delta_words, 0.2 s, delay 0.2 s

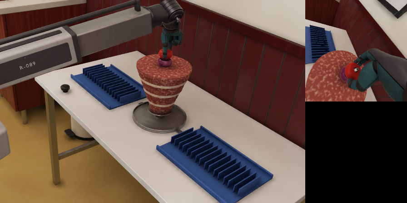R 97 570 1334, -1 100 -1, 19 1 98, 49, tips 15 16 122, 24 81 123, 6 78 123, -8 28 64, -17 31 56. Base. Camera 886, 4 52 86, 100 -7 0

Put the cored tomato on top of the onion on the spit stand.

R right 1 down 6 close 15t500508499i500499500m500492498r500500499l501500501 B500500500
